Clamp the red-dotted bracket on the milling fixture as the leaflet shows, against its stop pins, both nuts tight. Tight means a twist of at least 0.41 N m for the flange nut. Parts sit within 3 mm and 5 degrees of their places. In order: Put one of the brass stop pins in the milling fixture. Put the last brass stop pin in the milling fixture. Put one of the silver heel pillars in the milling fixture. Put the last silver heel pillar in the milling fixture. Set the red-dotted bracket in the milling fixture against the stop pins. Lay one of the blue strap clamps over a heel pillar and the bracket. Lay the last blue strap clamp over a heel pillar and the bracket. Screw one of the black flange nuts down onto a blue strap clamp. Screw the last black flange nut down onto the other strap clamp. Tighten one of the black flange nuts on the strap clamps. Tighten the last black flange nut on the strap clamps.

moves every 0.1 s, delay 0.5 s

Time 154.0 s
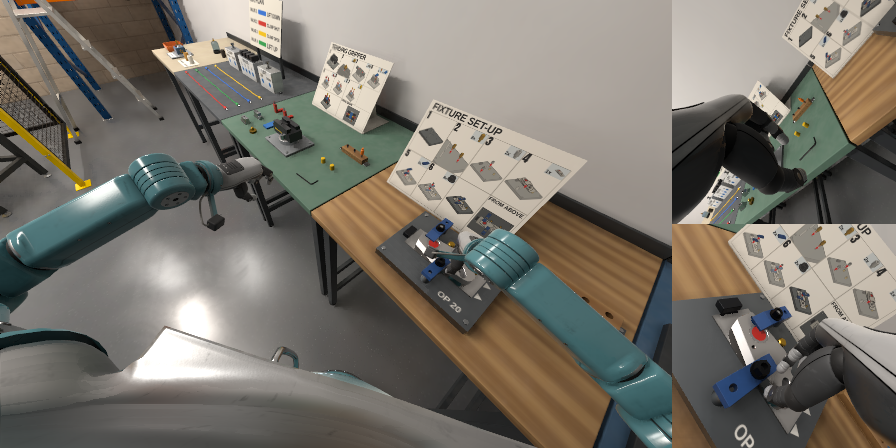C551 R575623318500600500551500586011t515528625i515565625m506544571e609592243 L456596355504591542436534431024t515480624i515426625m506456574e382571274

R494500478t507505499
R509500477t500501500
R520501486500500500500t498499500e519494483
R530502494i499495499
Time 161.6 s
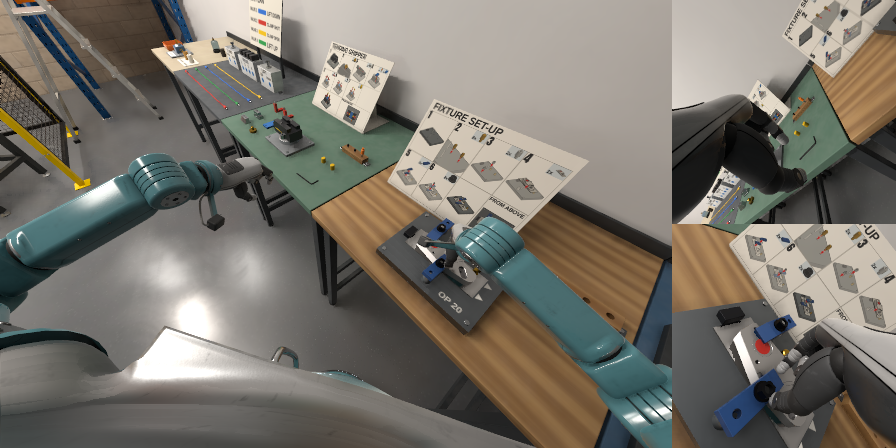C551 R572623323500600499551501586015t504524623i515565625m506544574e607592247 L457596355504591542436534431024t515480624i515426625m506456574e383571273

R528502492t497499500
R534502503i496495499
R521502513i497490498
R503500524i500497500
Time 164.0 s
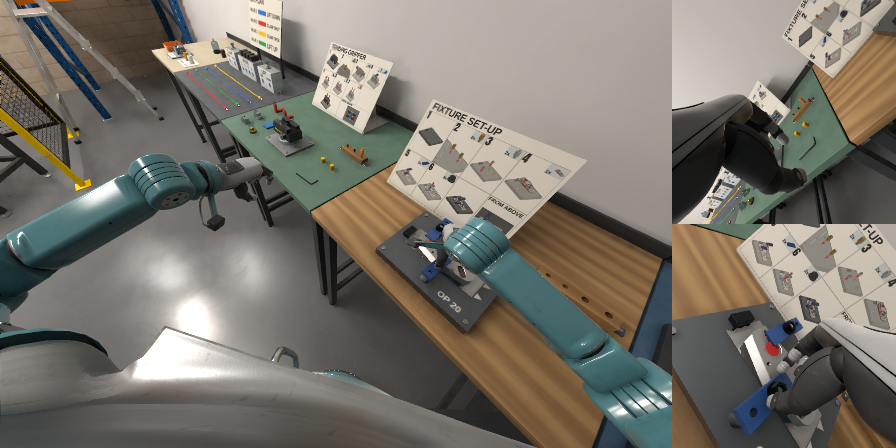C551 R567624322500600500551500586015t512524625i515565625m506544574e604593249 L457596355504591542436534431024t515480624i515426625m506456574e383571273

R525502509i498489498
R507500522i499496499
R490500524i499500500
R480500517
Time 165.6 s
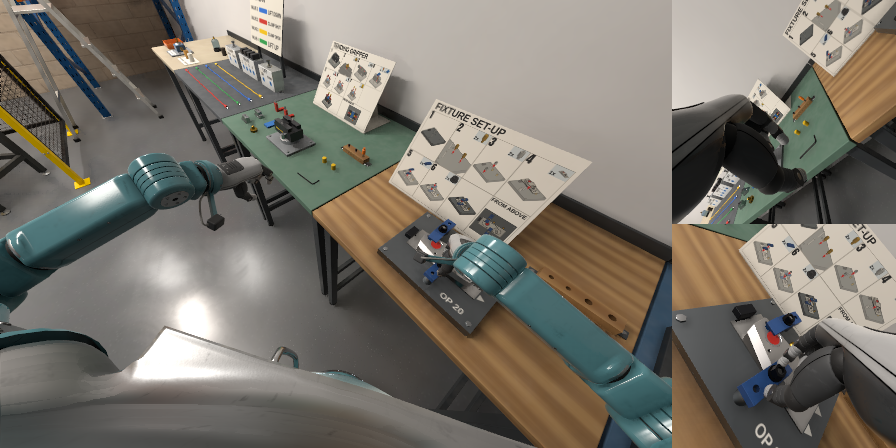C551 R571623314500600500550500586014t516529624i516571626m506544574e609593243 L457597354504591541436534431024t515480624i515426625m506456574e384571272

R476499494t513505501
R484499486t515507500
R499501481t506504500
R511500482t500501500e513496486
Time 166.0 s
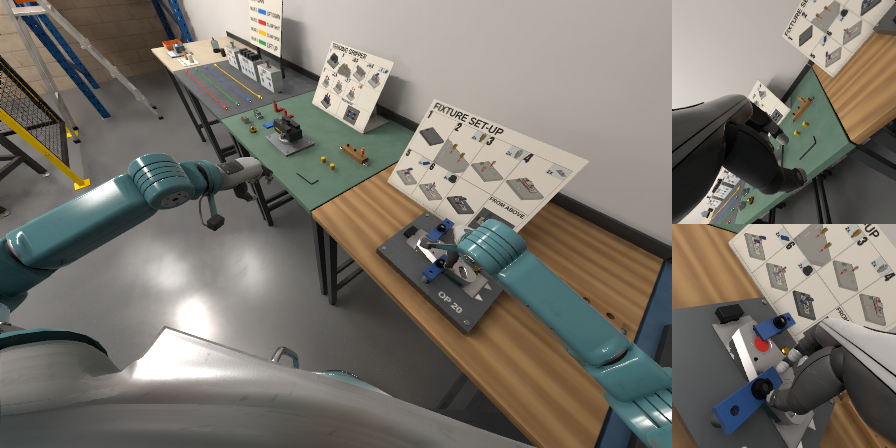C551 R573624322500600499551501586015t507524624i515565625m506544574e608591246 L457596354504591542436534431024t515480624i515426625m506456574e383571273

R518501489t497499500
R521502497i499493499
R516500502i499492499
Ri499497500
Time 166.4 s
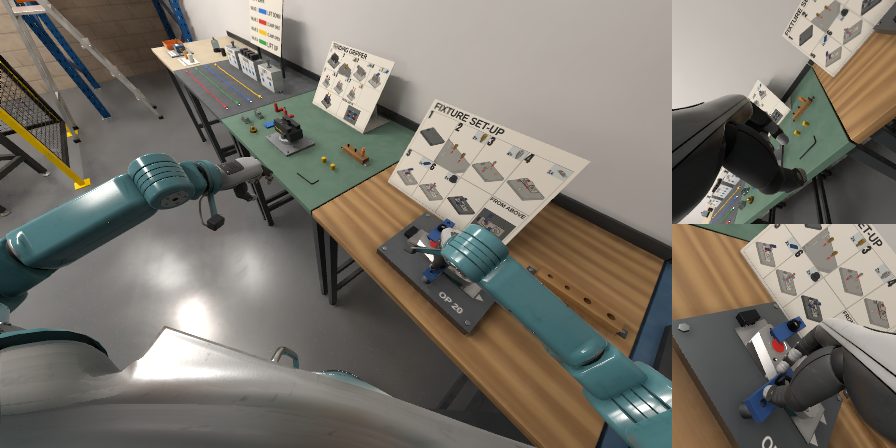C551 R566624318500600500551500586011t518529624i515565625m506544574e605594247 L457597354504591541436534431024t515480624i515426625m506456574e384571273

R502500503i499500500
R500500501i500501500
hold
R500493500t500497500i500504500
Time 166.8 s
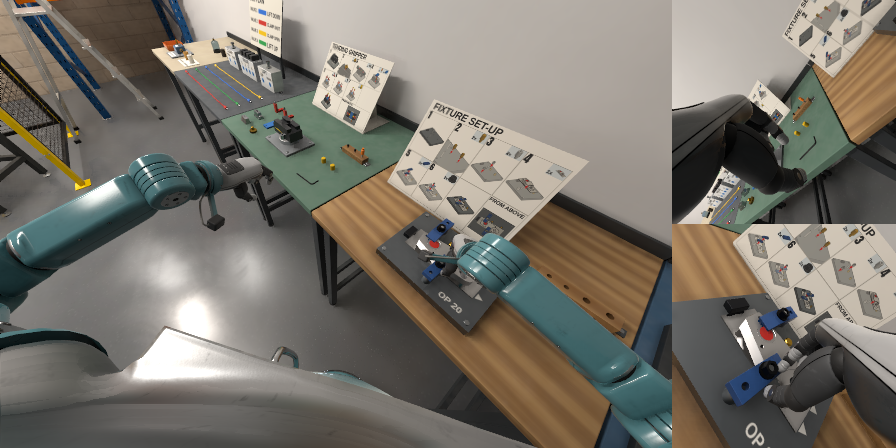C551 R573624316500600500551500586011t516528624i515566625m506544574e609592243 L457597355504591542436534431024t515480624i515426625m506456574e383571273

R499482500
R499481500i500503500
R500489500
hold
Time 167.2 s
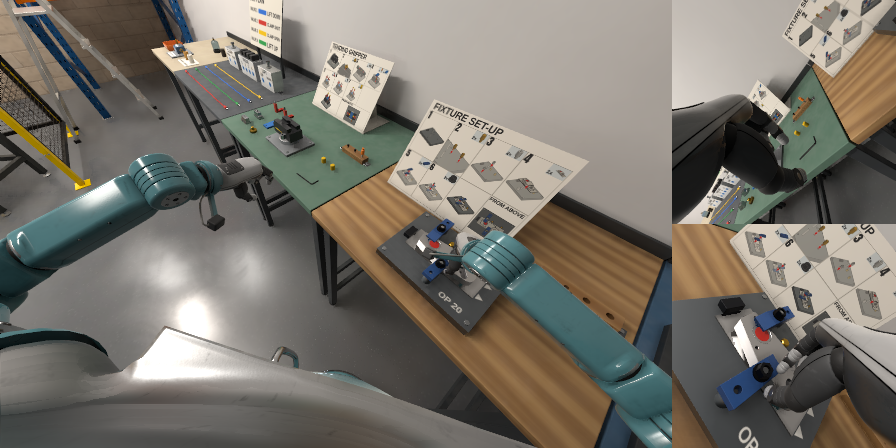C551 R574624317500600500551500586011t515528624i515565625m506544574e610592242 L457597354504591542436534431024t515480624i515426625m506456574e383571273

hold
hold
Rt500499500i500502500
Rt500491502i499511502
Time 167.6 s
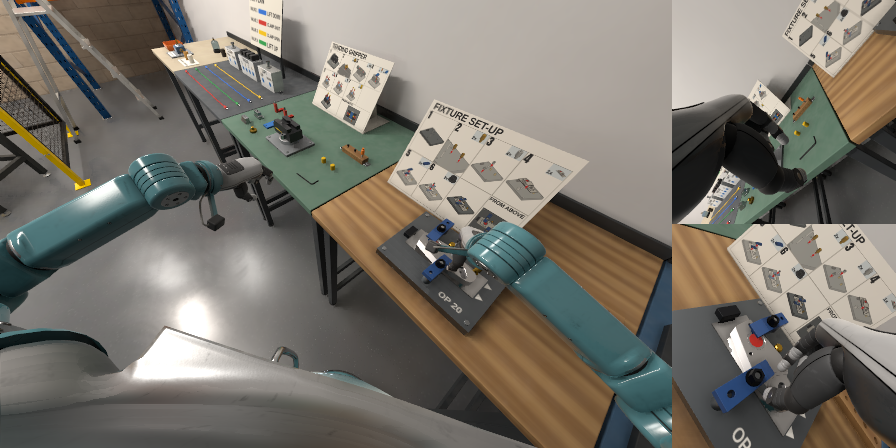C551 R574618317500600500551500586015t515525624i515568625m506544574e610590244 L457597354504591542436534431024t515480624i515426625m506456574e383571273

Rt499478502i499523502
Rt500469500i500531499
Rt501472497i501525496
hold
Rt500492498
hold
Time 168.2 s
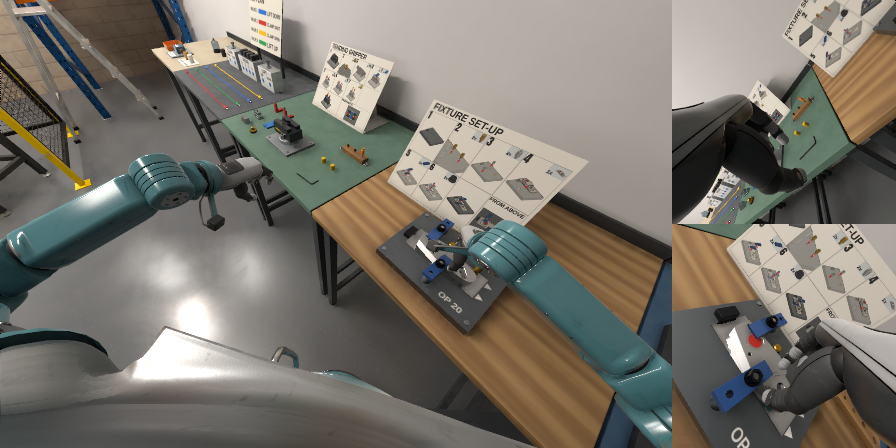C551 R574618317500600500551500586024t515520626i515576627m506544574e610590245 L457597354504591542436534431024t515480624i515426625m506456574e383571273

hold
R500500500500497500500t500505501i500496500
R500500500500494500500t500511501i500490500
R500501500500492500500t500512501i500491500
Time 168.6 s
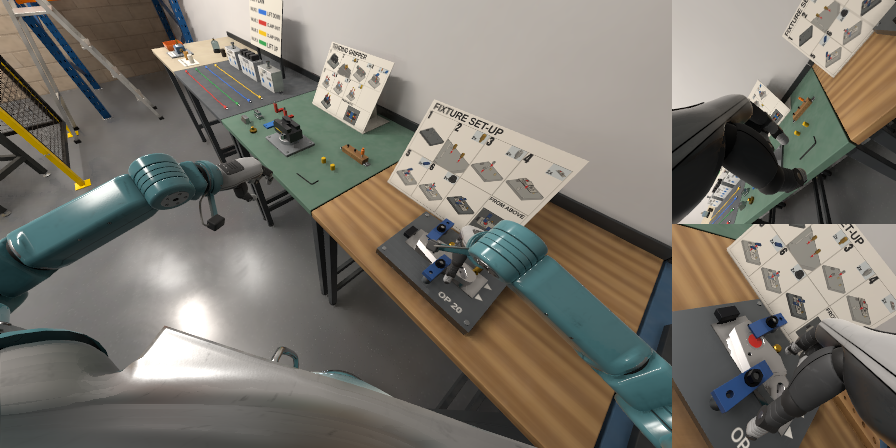C551 R574618317500600500551500586068t516490624i515601625m506544574e610590245 L457597354504591542436534431024t515480624i515426625m506456574e383571273

R499501501500491500500t500511499i500494498
R499500501500489500500t500510493i500493490
R499500501500488500500t500512486i500489483
R499500500500487500500t500511484i500490484
R499500500500486500500t501510488i501491491
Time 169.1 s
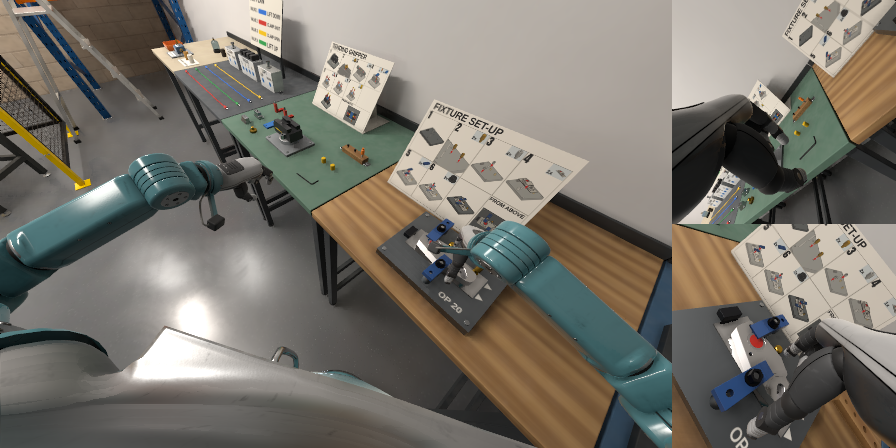C551 R574618317500600500547500588061t515493624i515595627m506544574e611590244 L457597354504591542436534431024t515480624i515426625m506456574e383571273

R499500501500486500500t500506496i500501500
R499501501500487500500t500505498i500497499m500500499
R499501501500487501500t500502499i500497499m500500501
R499500501500487501500t501504499i501498498m500500501e510490496
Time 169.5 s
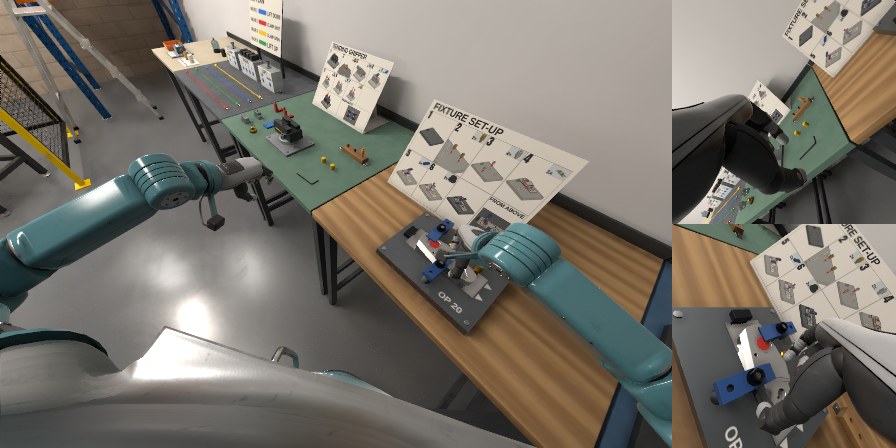C551 R573618317500600500533500595038t516509618i516582617m506544574e614588242 L457597354504591542436534431024t515480624i515426625m506456574e383571273

R499500501500487500500t500501500i500499500
R499501501500487500500t500504499i501494498m500500498
R499501500500486500500t500499500i500498500m500500499
R499500500500486500500t500501500i500497500
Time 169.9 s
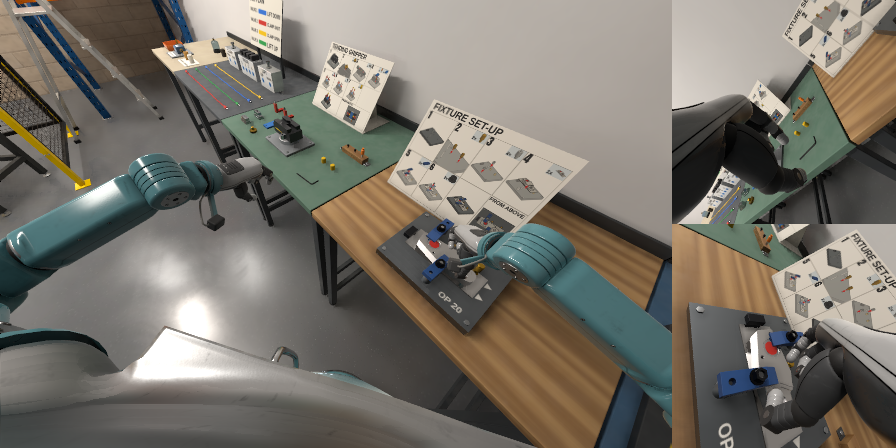C551 R573618317501600500513500599026t516519607i516576609m506544574e618585240 L457597354504591542436534431024t515480624i515426625m506456574e383571273

R499500501500487501500t501506499i501494499m500500498
R499500501500487501500t500501500i500501500m500500501
R499501501500487500500
R499501501500487500500i499504501
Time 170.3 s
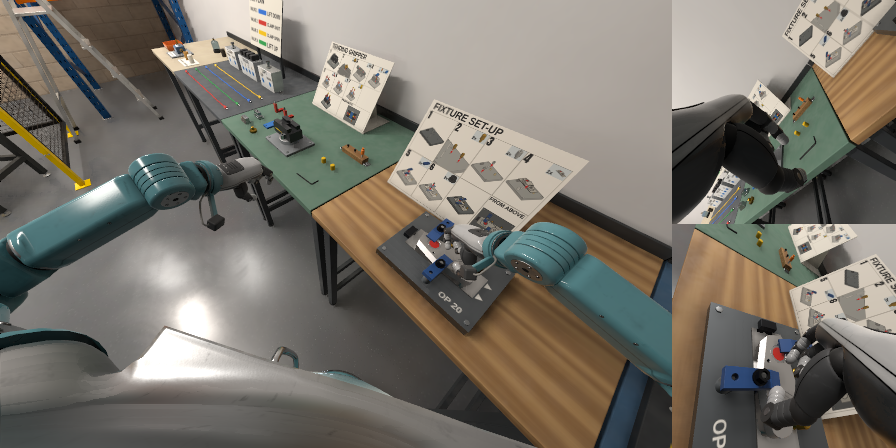C551 R572618318500600500493500600021t516522606i517572607m506544574e621582238 L457597354504591542436534431024t515480624i515426625m506456574e383571273

R499500501500487500500
R499500500500487500500
R499501500500486500500
R499501501500486500500
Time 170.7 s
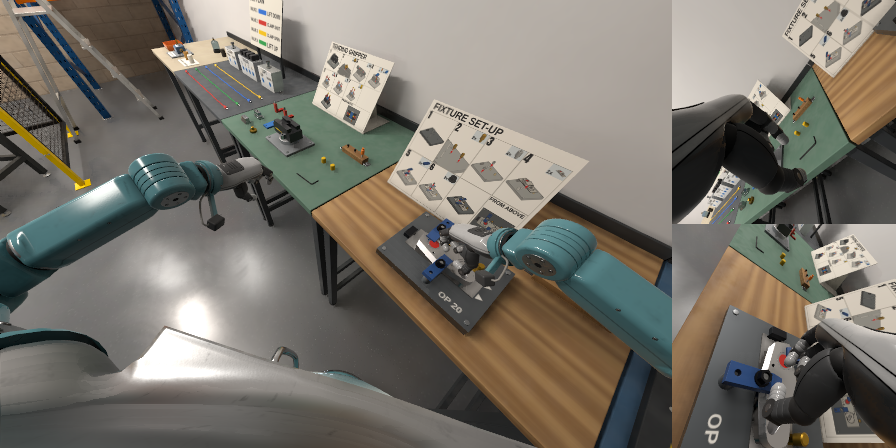C551 R572618318500600500473500596014t517526606i517567606m506544572e623579238 L457597354504591542436534431024t515480624i515426625m506456574e383571273

R499500501500487500500
R499500501500487500500
R499500501500487501500
R498501500500487501500
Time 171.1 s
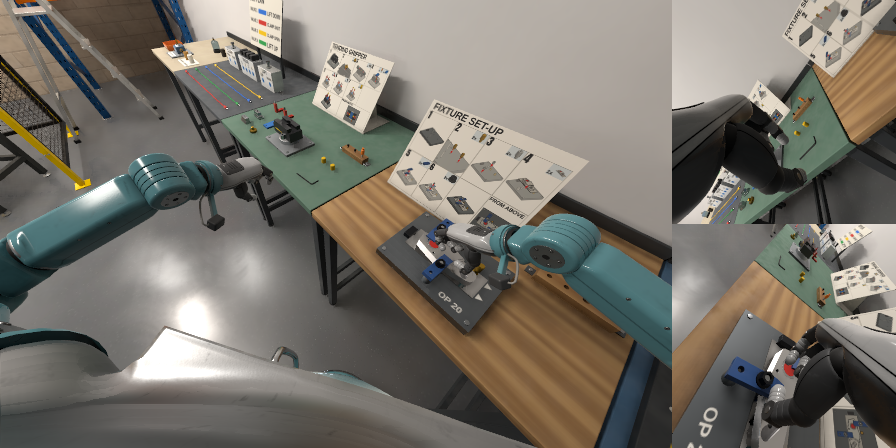C551 R571619318500600500454500589019t516523606i517571607m506544574e624577238 L457597354504591542436534431024t515480624i515426625m506456574e383571273

R499501500500486500500
R499500501500486500500
R499500501500487500500
R499501501500487500500
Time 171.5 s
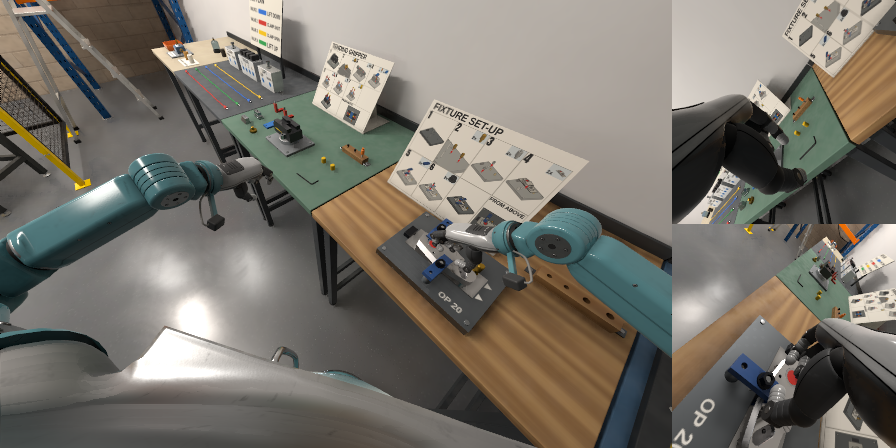C551 R571619318500600500437500578019t516523606i517571607m506544574e625575240 L457597354504591542436534431024t515480624i515426625m506456574e383571273

R499500501500487500500
R499500501500487500500
R498501500500487500500
R498501500500486500500
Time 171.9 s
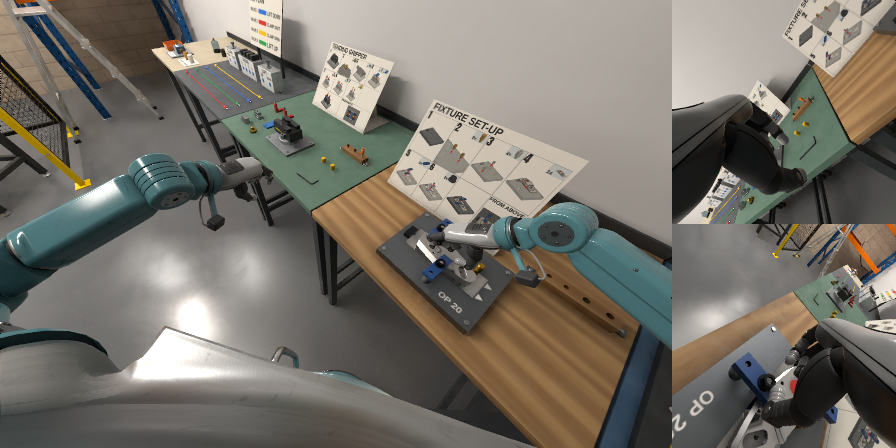C551 R570619319500600500423500563019t516523606i517571607m506544574e624574242 L457597354504591542436534431024t515480624i515426625m506456574e383571273

R499501501500486499500
R499500501499487499500
R499500501499487500500
R499502501500488500500
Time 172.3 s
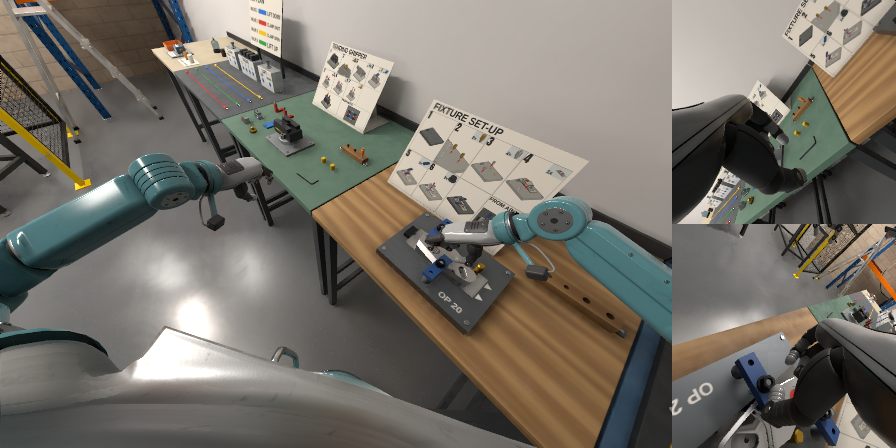C551 R570619319500600500412500547019t516523606i517571607m506544574e623574246 L457597354504591542436534431024t515480624i515426625m506456574e383571273

R500509500500493500500
R500516500500497500500
R500518500
R500515500
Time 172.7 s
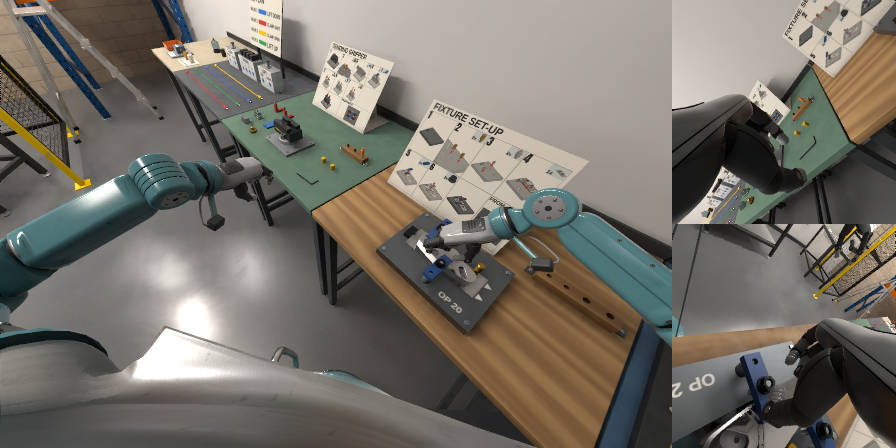C551 R569619319500600500404500528019t516523606i517571607m506544574e620574250 L457597354504591542436534431024t515480624i515426625m506456574e383571273

R500508500
hold
R500500500
hold
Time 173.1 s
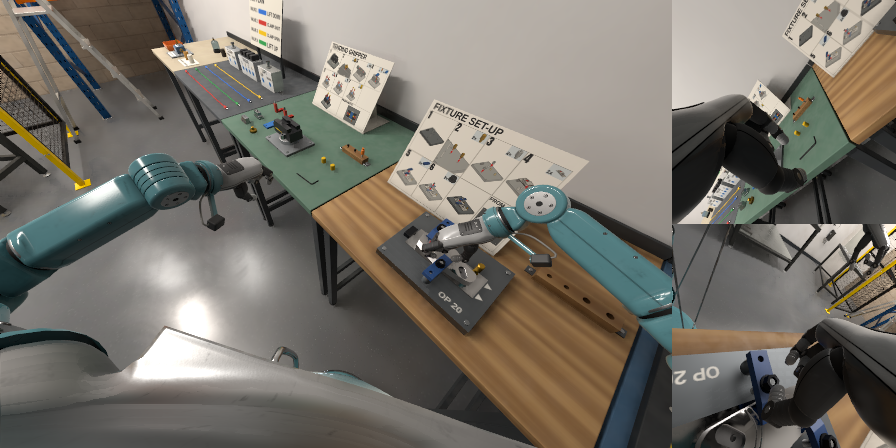C551 R569623319500600500401500516019t516523606i517571607m506544574e618576253 L457597354504591542436534431024t515480624i515426625m506456574e383571273

Rt501502500i501497500
Rt501505500i501495500
R500500500500501500500
Ri500495500
Ri500495500
Rt500501500i500495500
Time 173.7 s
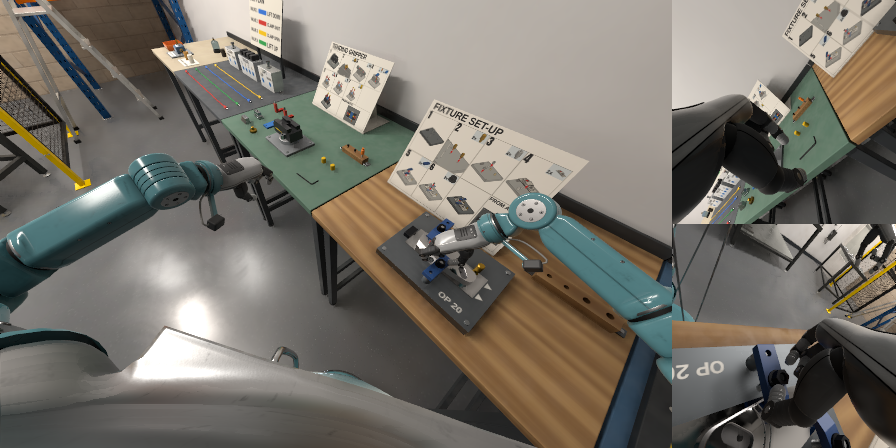C551 R569627319500600500401500516019t516523606i517571607m506544574e617577252 L457597354504591542436534431024t515480624i515426625m506456574e383571273

Rt500502500i500495500
Ri500495500
Rt500498500i501495500
Rt500500499i500499500
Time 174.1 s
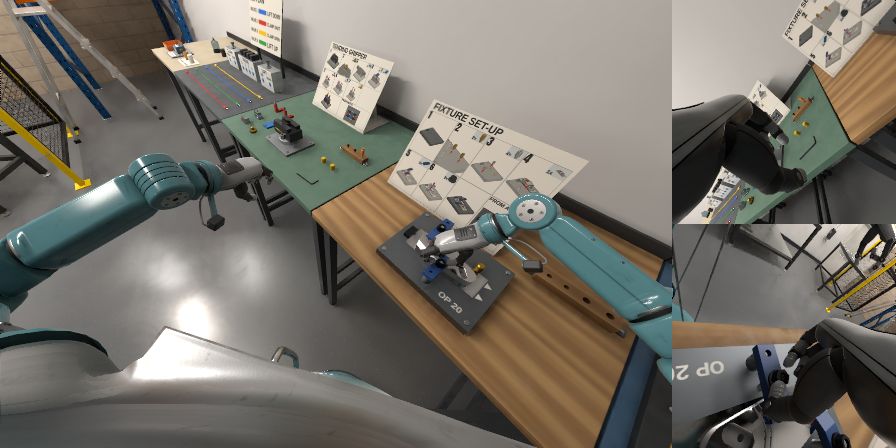C551 R569627319500600500401500517012t517528606i518566607m506544574e617577252 L457597354504591542436534431024t515480624i515426625m506456574e383571273

Rt501509497i502493496m500500499
Rt502518492i503486491m500500497
Rt503523488i504481487
Rm500500497
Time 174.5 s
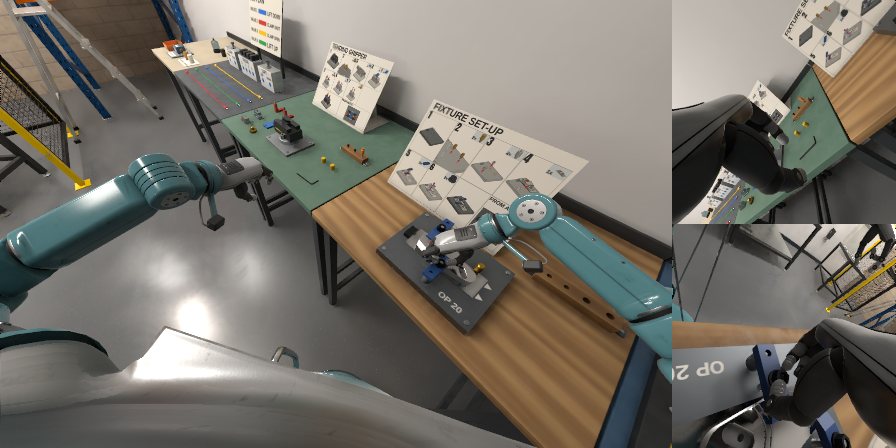C551 R569627319500600500401500517008t517529607i518560608m506544574e617577252 L457597354504591542436534431024t515480624i515426625m506456574e383571273

R499501500500502500500t503523487i505479485m500500497
R499501500500508500500m500500497
R499501500500514500500m500500497
R499501501500519501500e508499487
R499501501500522501500m500500497
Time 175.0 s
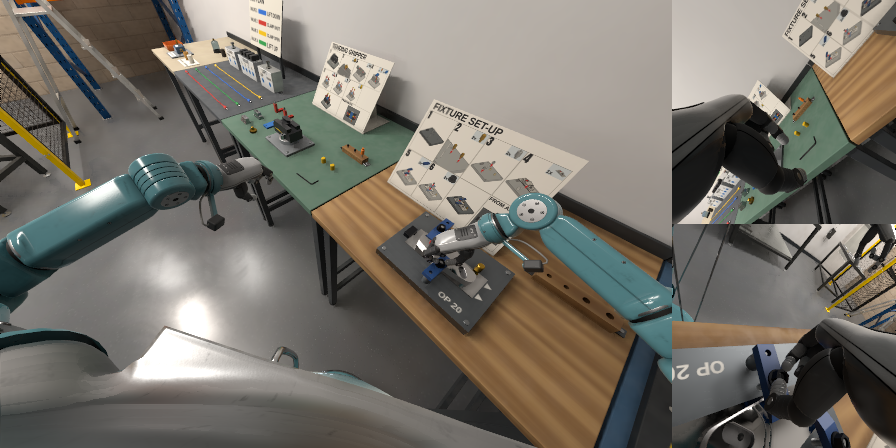C551 R569627319500600500401500517006t517530607i518559608m506544572e617577252 L457597355504591542436534431024t515480624i515426625m506456574e383571273

R499502500500522500500
R500502500500521500500m500500497
R500502501500519501500
R500502501500517501500
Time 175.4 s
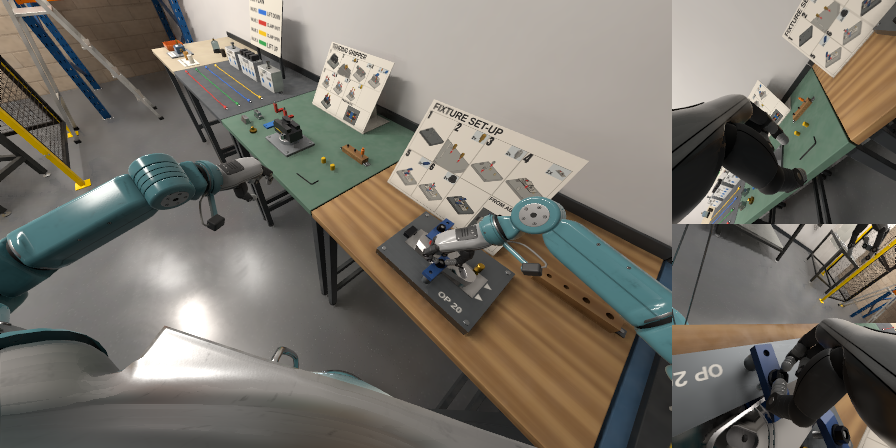C551 R569627319501600500404501528005t516531607i518559608m506544568e619577250 L457597355504591542436534431024t515480624i515426625m506456574e383571273

R500502501500516500500t507522486m500501499
R501502501500516500500
R501502501500516500500
R501502501500516500500
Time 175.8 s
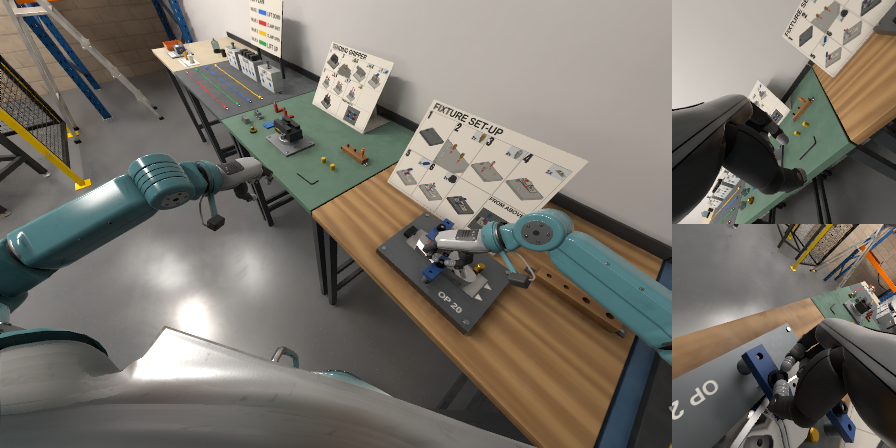C551 R569627320501600500417501556005t514532607i519559608m506544565e622577245 L457597355504591542436534431024t515480624i515426625m506456574e383571273

R501502501500516500500
R501502501500516500500t508522485i504480486
R501502501500516500500
R501502501500516500500
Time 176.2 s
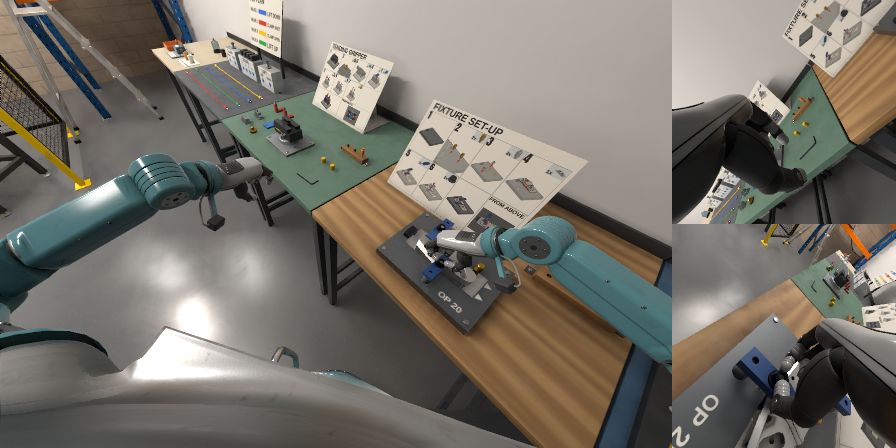C551 R569627320500600500433500574005t513532607i519559608m506545563e623578241 L457597355504591542436534431024t515480624i515426625m506456574e383571273

R501502501500517500500
R501502501500517500500
R501502501500517500500
R502503501500517500500t511522484
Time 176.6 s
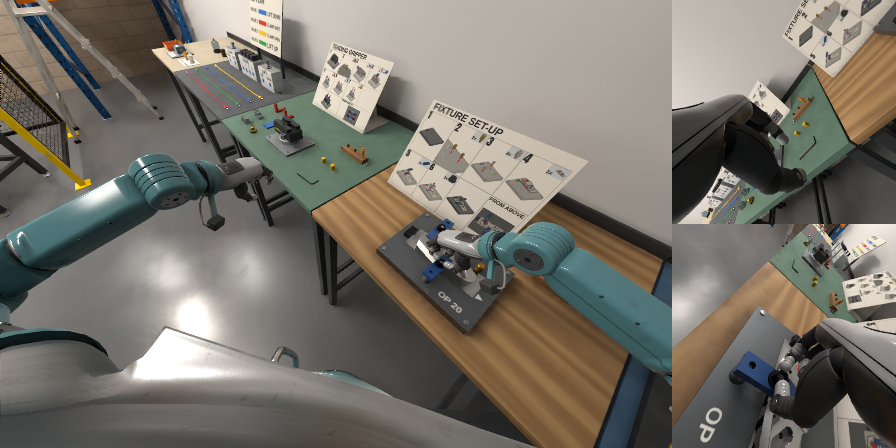C551 R570627320500600500451500587005t513532607i519559608m506545563e622580239 L457597355504591542436534431024t515480624i515426625m506456574e383571273

R502503501500517500500
R502503501500517500500
R502503501500517500500
R503503501500516500500t514523484
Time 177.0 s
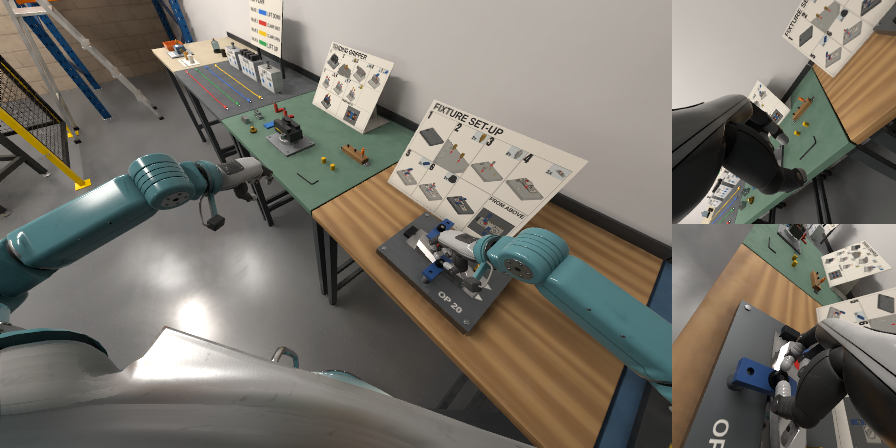C551 R570627320500600500471500596005t511532608i519559609m506545563e620583238 L457597355504591542436534431024t515480624i515426625m506456574e383571273

R503503501500511500500
hold
Rt517523483
hold
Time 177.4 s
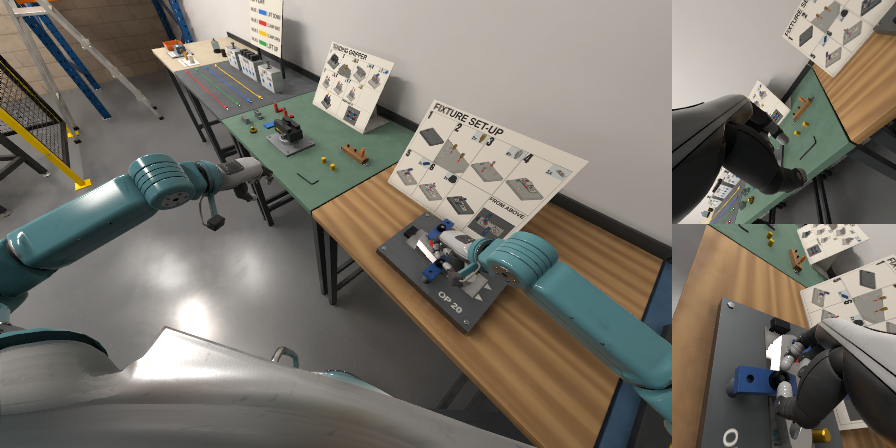C551 R570627320500600500493500600004t509532608i519559609m506545563e617587239 L457597355504591542436534431024t515480624i515426625m506456574e383571273

Rt511519488i502483489
Rt505507497i500494497
R503502501t500499500i500501500
Rt500498500
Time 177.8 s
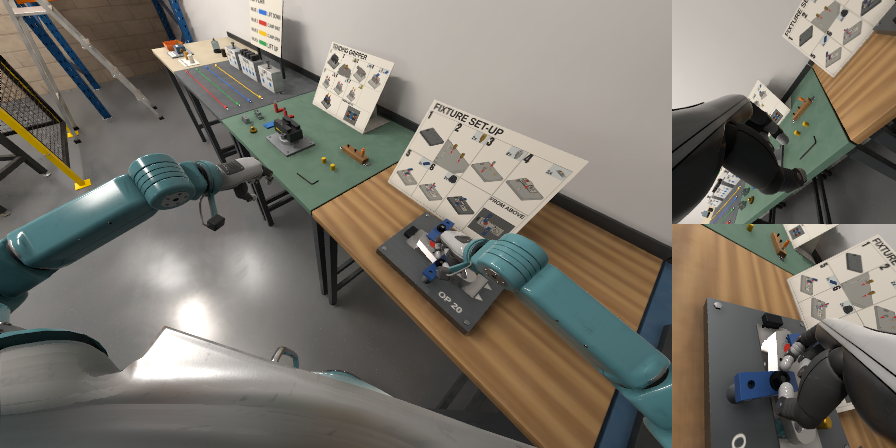C551 R570627320500600500507500600004t508533608i520559609m506545563e615589239 L457597355504591542436534431024t515480624i515426625m506456574e383571273

R503501501t500497500i500502500
Rt500497500i500503500
R500499500t501494501i499507500m500500502
R500498500t504491499i498510499m500499505
Rt506494499m500500506
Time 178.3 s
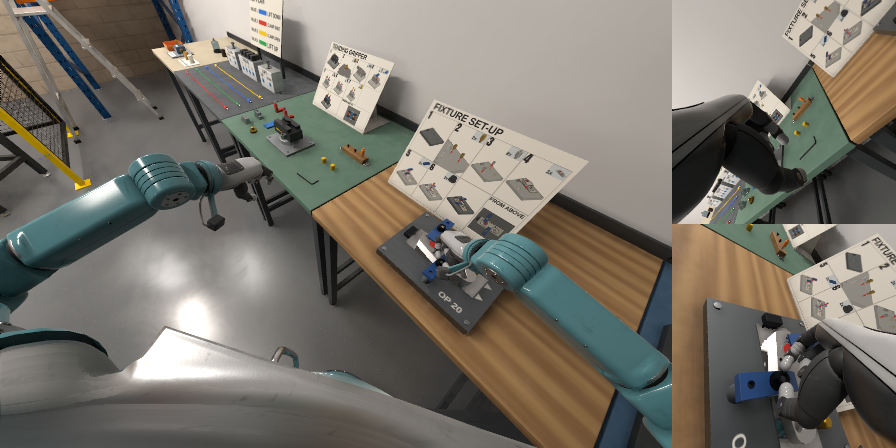C551 R570627320500600500507500600004t508533608i520559609m506545563e614589239 L457597355504591542436534431024t515480624i515426625m506456574e383571273

Rt506498499m500500506
Rt505500500i499501500m500500506
hold
hold
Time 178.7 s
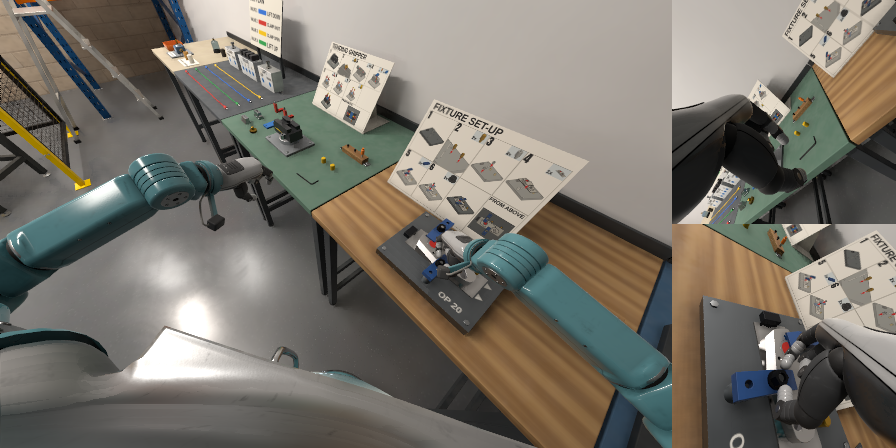C551 R570627320500600500508500600011t508528608i519563609m506545564e614589239 L457597354504591542436534431024t515480624i515426625m506456574e383571273

R501491503500498500500m500500501
R502483508500494500500
R504487515500489500500
R507496521500485500500
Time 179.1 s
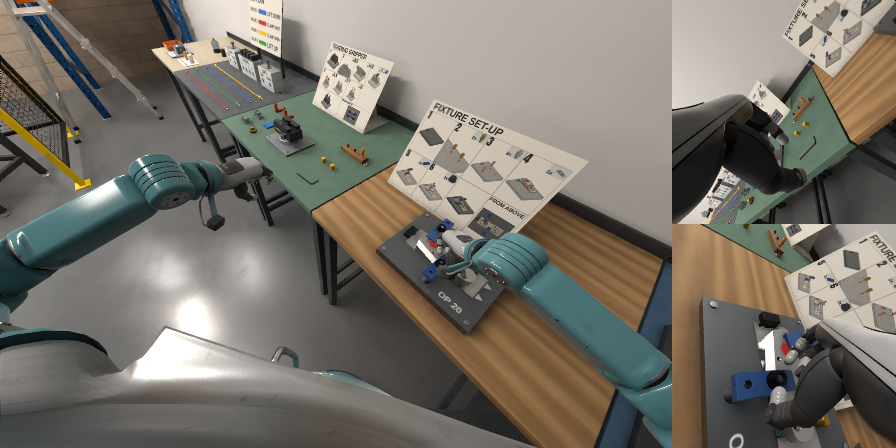C551 R570626320500600500509500600020t515523607i517571608m506544571e614589239 L457597355504591542436534431024t515480624i515426625m506456574e383571273

R508500524500484500500
R508500525500483500500
R507500525500483500500
R507500525500483500500
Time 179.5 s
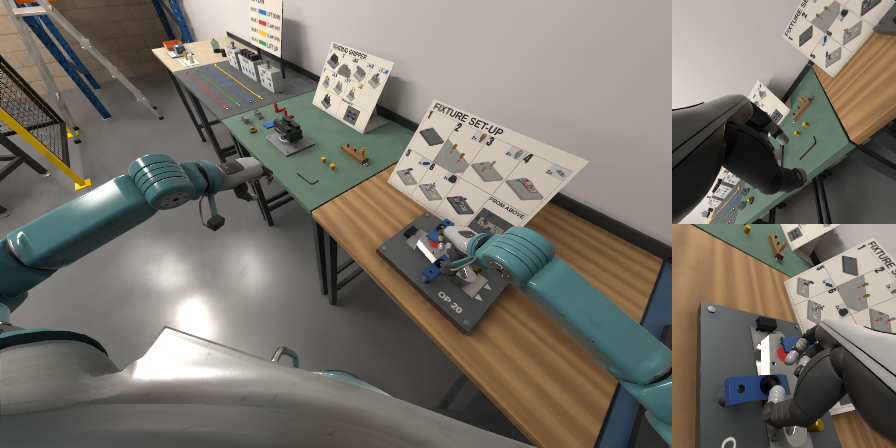C551 R571623321500600500505500600020t516522607i517571608m506544574e615588241 L457597355504591542436534431024t515480624i515426625m506456574e383571273

R507500524500483500500
R508501524500483500500
R507502523501484500500
R506505520501487500500
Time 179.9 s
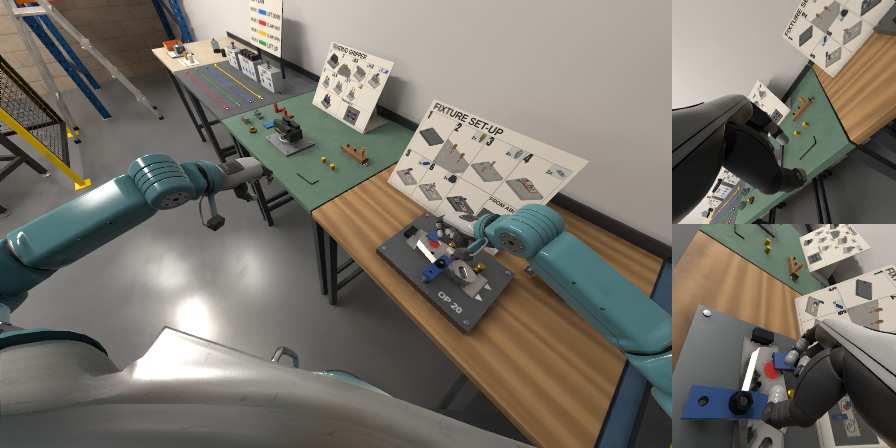C551 R574622331500600500481500598020t516522607i517571608m506544574e616583246 L457597354504591542436534431024t515480624i515426625m506456574e383571273

R504511513500491500500
R502515506500495500500
R501511502
hold
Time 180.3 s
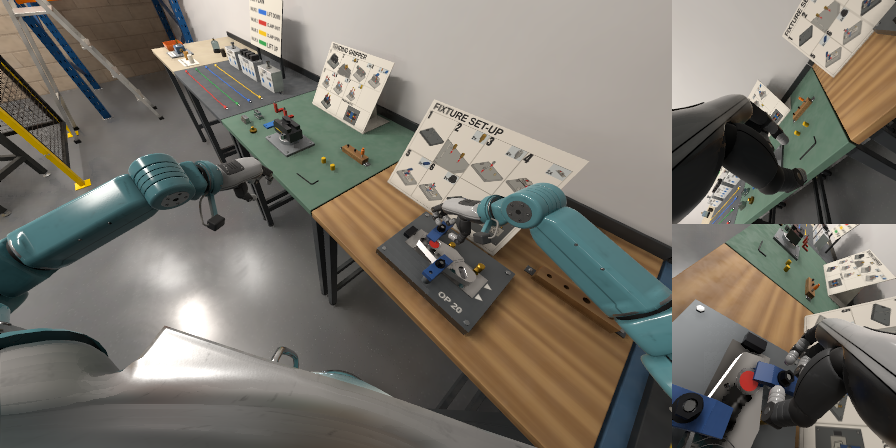C551 R577622342500600499457501590020t516522607i517571608m506544574e614579254 L457597354504591542436534431024t515480624i515427625m506456574e383571273

hold
hold
R500500500500499500500t501505500i500495500
R500499500500497500500
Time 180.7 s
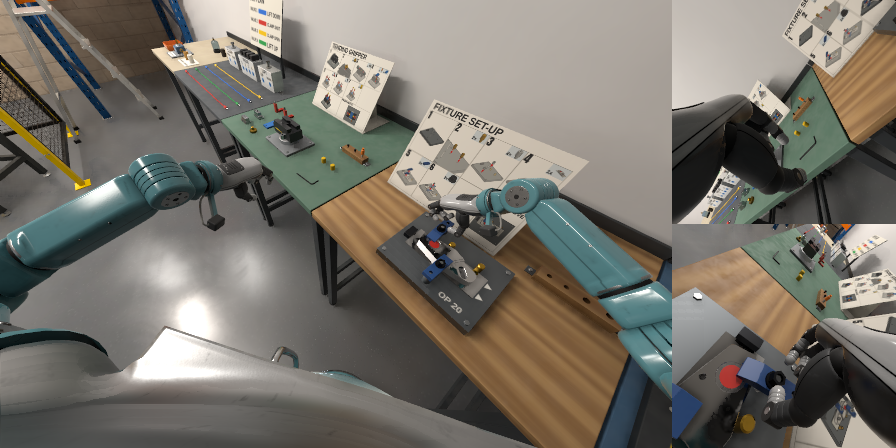C551 R578626348500600500444500583020t516522607i517571608m506544574e611578260 L457597354504591542436534431024t515480624i515426625m506456574e383571273

Ri501495500
Ri501495500
Rt501502500i501495500
Ri500495500
Rt500503500i500495500
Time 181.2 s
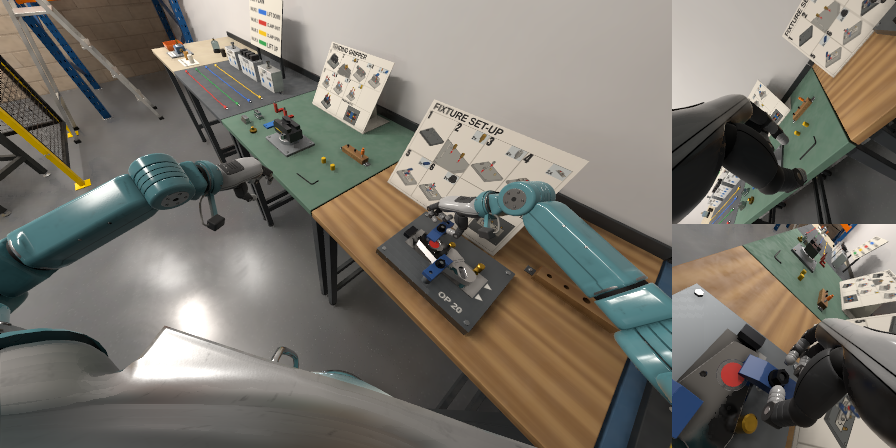C551 R578627348500600500444500583018t516523607i517570608m506544574e610579260 L457597355504591542436534431024t515480624i515426625m506456574e383571273

Rt500504500i501495500
Rt500499499i501495499
R500501501500501500500t500507496i501493496m500500499
Rt502516491i503486490m500500497
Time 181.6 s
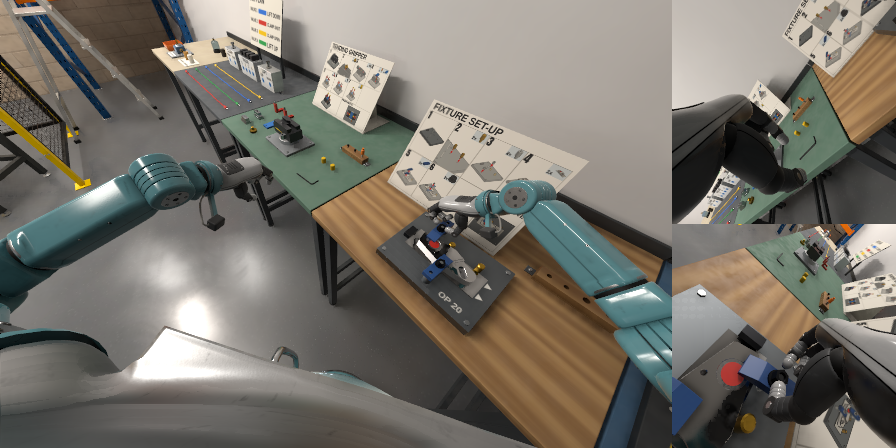C551 R578627348500600500442500581011t517528607i518563608m506544574e610578260 L457597354504591542436534431024t515480624i515426625m506456574e383571273

Rt502524487i504481486
Rm500500497
R500501501500501500500m500500497
R500501500500507500500t504521487m500500497e504499497
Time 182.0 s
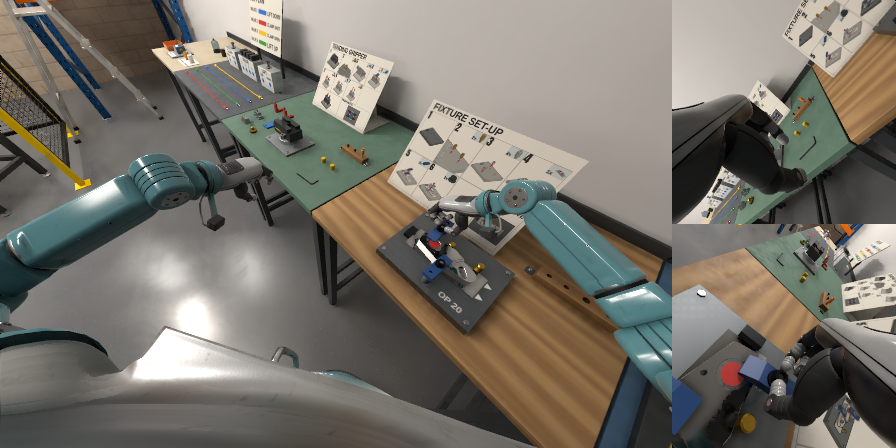C551 R578627348500600500442500581007t518529607i519559609m506544574e610578260 L457597355504591542436534431024t515480624i515426625m506456574e383571273

R500501501500514500500m500500497
R500501501500520500500
R500501501501522501500m500500497
R500501501501522501500
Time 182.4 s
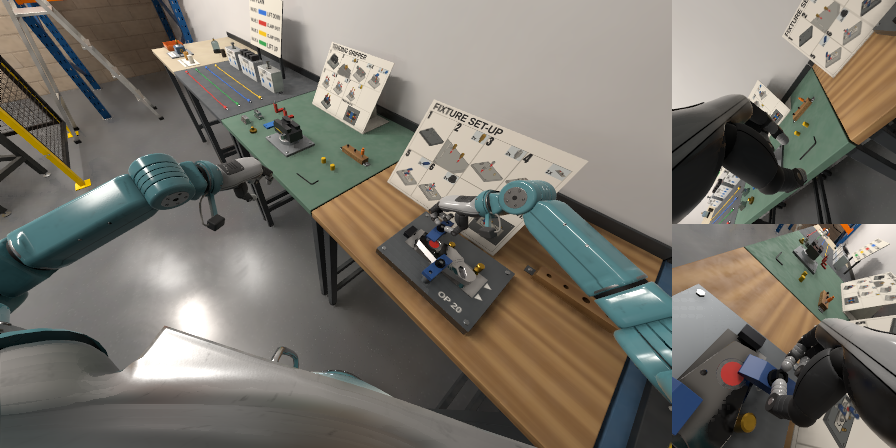C551 R579627348500600500443500582005t516531607i519558608m506544571e610578260 L457597355504591542436534431024t515480624i515426625m506456574e383571273

R500501501500522500500m500500497
R500501501500519500500
R500501501500517500500
R500501501500516500500m500501499
